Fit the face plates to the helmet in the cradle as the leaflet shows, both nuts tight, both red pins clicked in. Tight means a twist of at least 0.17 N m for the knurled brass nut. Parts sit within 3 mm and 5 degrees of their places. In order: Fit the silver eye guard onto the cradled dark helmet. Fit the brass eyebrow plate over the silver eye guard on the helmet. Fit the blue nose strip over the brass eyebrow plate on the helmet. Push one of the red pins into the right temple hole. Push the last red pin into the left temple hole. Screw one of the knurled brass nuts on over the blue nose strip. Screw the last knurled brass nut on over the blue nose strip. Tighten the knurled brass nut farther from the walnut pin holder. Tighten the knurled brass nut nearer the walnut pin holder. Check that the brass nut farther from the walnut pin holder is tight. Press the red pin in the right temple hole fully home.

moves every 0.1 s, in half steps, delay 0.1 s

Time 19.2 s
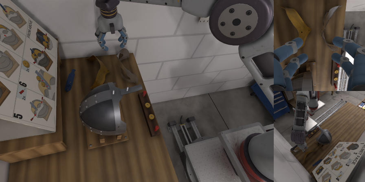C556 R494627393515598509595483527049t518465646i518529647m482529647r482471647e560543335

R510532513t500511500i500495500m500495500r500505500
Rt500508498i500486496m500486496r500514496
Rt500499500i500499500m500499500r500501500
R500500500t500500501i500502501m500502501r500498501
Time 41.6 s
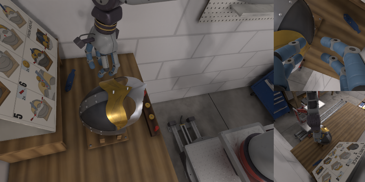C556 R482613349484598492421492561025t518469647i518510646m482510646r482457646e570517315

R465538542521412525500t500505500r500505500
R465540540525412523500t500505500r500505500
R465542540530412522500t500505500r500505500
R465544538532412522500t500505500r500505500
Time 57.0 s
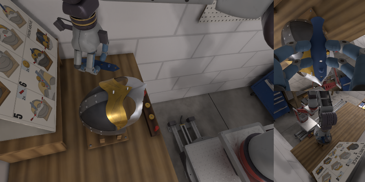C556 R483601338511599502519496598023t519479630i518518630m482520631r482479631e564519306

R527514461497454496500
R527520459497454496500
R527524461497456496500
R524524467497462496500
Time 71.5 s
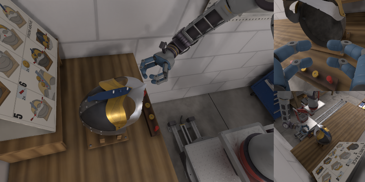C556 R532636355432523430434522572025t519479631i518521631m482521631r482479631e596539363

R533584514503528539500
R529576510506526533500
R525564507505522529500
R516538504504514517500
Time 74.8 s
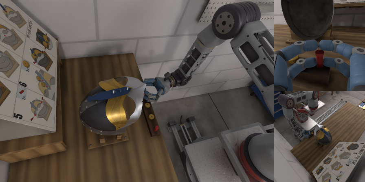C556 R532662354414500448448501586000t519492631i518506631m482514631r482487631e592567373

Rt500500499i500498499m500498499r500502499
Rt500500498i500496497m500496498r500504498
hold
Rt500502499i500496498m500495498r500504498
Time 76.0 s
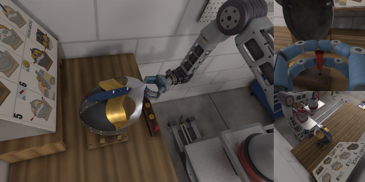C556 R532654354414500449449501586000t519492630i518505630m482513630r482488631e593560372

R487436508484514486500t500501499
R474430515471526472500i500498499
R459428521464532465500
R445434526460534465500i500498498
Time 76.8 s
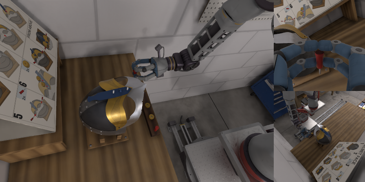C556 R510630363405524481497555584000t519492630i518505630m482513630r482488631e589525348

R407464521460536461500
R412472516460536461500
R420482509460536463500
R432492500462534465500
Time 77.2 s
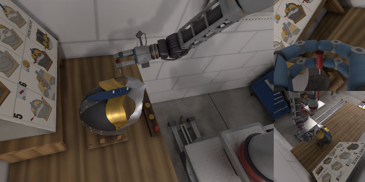C556 R492625367412546494533571562000t519492630i518505630m482513630r482488631e585516334

R449502488469530470500
R469508476477524477500
R488514464486514486500
R503514462
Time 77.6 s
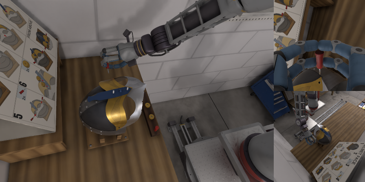C556 R485627363420560499554573541000t519492630i518505630m482513630r482488631e581514326

R507510475
hold
hold
hold
R500504496
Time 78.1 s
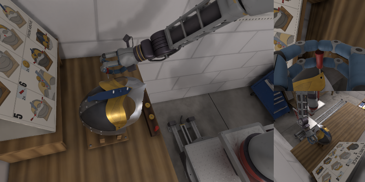C556 R486628359420560499555573541000t519492630i518505630m482513630r482488631e581513325

R501506492500498498500
R501508490502498498500
R501506492
R501506492
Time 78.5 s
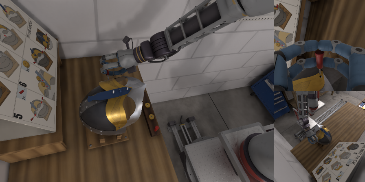C556 R486629358421561499555572542000t519492630i518505630m482513630r482488631e580514325

R503504492
R503504492
R501502492
R501502492
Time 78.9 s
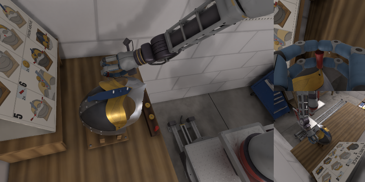C556 R487630356421561499555572542000t519492630i518505630m482513630r482488631e580513324

R503502492
hold
hold
hold
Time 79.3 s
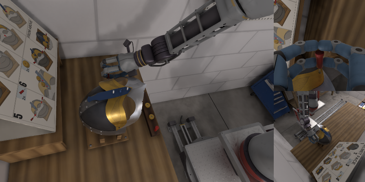C556 R487630355421561499555572542000t519492630i518505630m482513630r482488631e580513324

R500502496
R503504490
R504504486
R504504486
R504506486
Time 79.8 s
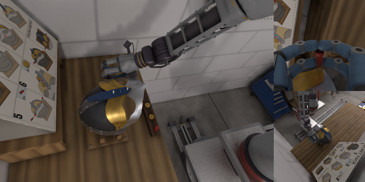C556 R488631354421561499555572542000t519492630i518505630m482513630r482488631e580513323

R506506487
R506506487
R504506486
R504506484t500503498i500495497m500494497r500506497
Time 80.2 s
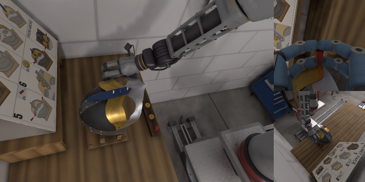C556 R488631352421561499555572542000t519492630i518505630m482513631r482488631e579513323

R506506483
R506508481
R506508481i500495498
R507508479
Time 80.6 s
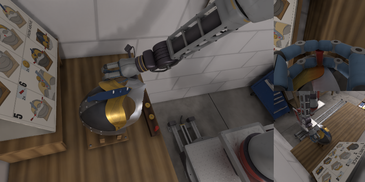C556 R489632350421561498555572542000t519492630i518505630m482513631r482488630e579513322

R509510477
R509510477502500500500r500506497
hold
R506508485
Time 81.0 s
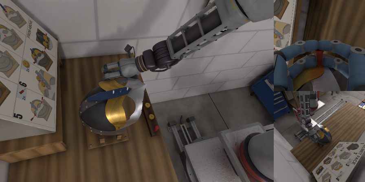C556 R489632350421561498555573541000t519492630i518504630m482513631r482488631e579513322

R503506490
R502504496
R500500500
R497498506
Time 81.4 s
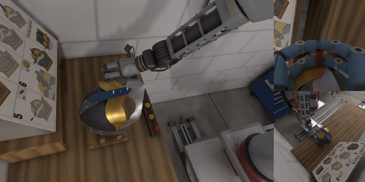C556 R488632350421561497555572542000t519492630i518504630m482513631r482488631e579513322

R497498510
hold
R497496508t500503499i500496498
R497496506i500495497
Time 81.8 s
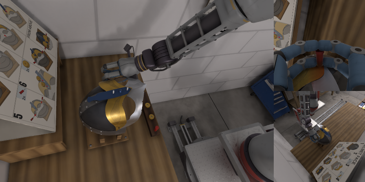C556 R488632351421561498555572542000t519492630i518504630m482513631r482488630e579513322

hold
hold
R499498506
Rt500499499i500501499m500498498r500502498
Rt500491500i500511500m500505499r500494499
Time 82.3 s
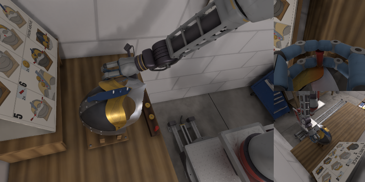C556 R488632351421561498555572542000t519492630i518505630m482513630r482488630e579513323

Rt500486501i500517501m500510500r500490500
Rt500487501i500516501m500510501r500489501
Rr500493501
Rm500503500r500497500
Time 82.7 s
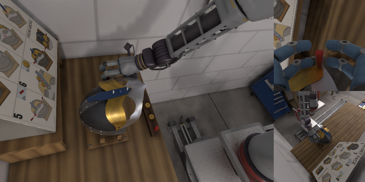C556 R488631352421561499555572542028t519477631i518521631m482522631r482478631e579513323

hold
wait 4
R502498500
R514488502
R530476504
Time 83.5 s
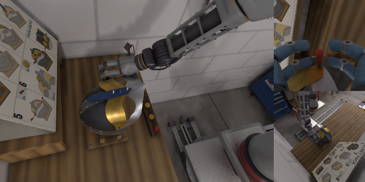C556 R489631352421561498555572542030t519476631i518523631m482523630r482477630e580512323

R538468505
R534470504
R522482503
hold
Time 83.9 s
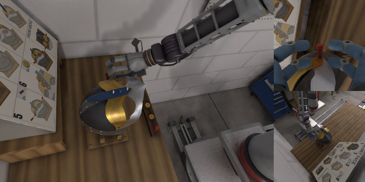C556 R496625353421561499555572542030t519476631i518523631m482523630r482477630e586507321

R500500500
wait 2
R502492500e504492500
R504478500e508478501
R506460503e514464502
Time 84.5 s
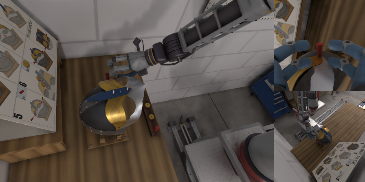C556 R496624353421561498555572542030t519476631i518523631m482523630r482477630e587506321

R504448502e518458500
R504446500e520456498
R502452500e516460500
R500458500e514464504
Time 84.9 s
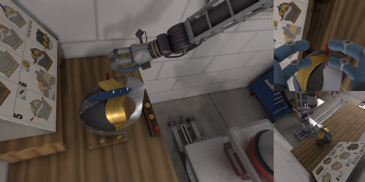C556 R497614353421561498555572542030t519476631i518523631m482523630r482477630e591497321

R500458500e514464504
R500458500e516464504
R498460500e513466506
R496460498e513468506
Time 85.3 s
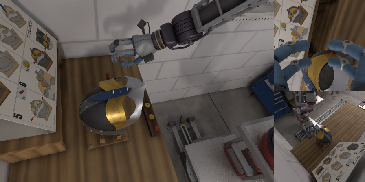C556 R497605354421561498555572542030t519476631i518523631m482523630r482477630e594490322

R496462500e511470505
R494476499e505480507
R492492497
hold
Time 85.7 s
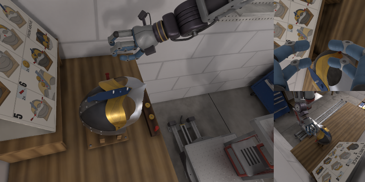C556 R496599353421561498555572542030t519476631i518523631m482523630r482477630e596485323

hold
hold
hold
B500503500
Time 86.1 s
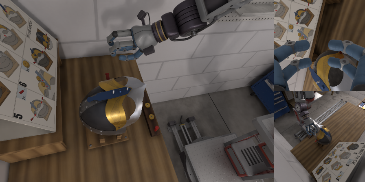C556 R496599353421561499555572542030t519476631i518523631m482523630r482477630e595485323

B500514500
B500530500
R500498498 B500543500
B500544501
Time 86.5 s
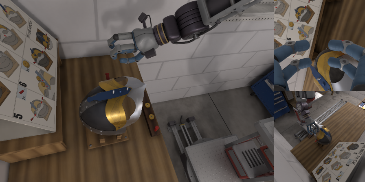C556 R498599346421561498555572542030t519476631i518523631m482523630r482477630e598485313

B500534501
B500517500
hold
hold
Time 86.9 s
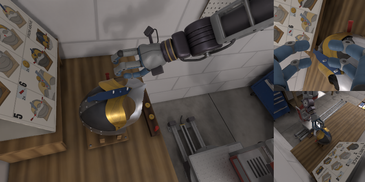C556 R501598334421561499555572542030t519476631i518523631m482523630r482477630e601485304

hold
hold
hold
R525494493504490502500t500503500i500498500m500499500r500501500
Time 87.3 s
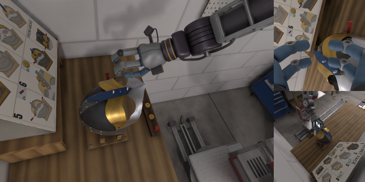C556 R501599334421561498555572542030t519476631i518523631m482523630r482477630e600485305

R550486486509478507500t500504499i500498499m500498499r500502499
R577478481515468512500t500505498i500495498m500495498r500505498
R589482477518460514500t500499500i500499500m500500501r500500501
R600494474523456523500t499500500i500497500m500498500r500502500
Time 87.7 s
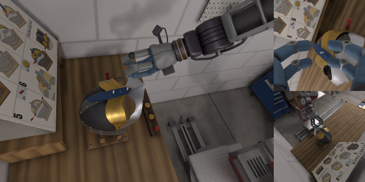C556 R512595331418557490542571556023t519481630i518520629m482520629r482480629e608481306

R600514472528454532500t500498501i500501501m500501501r500499501
R592542473533458540500
R580566473537464545500
R563588477539476545500
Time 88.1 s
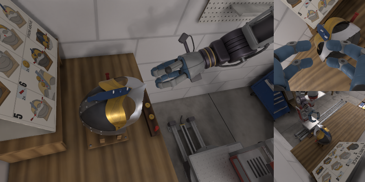C556 R531599325412540475506562578025t519479631i518520630m482521630r482479630e610487319

R551596478537488543500i500501500
R541604479534498538500
R537604478532502532500
R533602480531506528500
